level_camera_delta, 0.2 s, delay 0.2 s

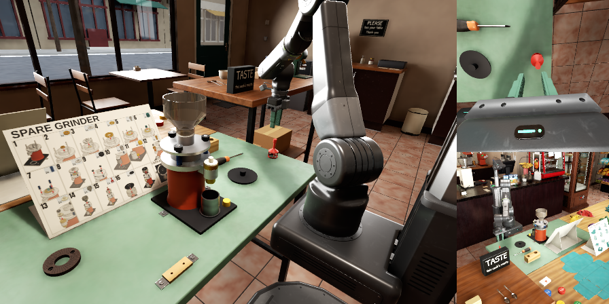R 224 349 1039, -1 100 -1, 63 1 77, 35. Base. Camera 515, 2 43 90, 100 -5 0

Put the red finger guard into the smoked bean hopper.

R511527513501500500500 B500500500
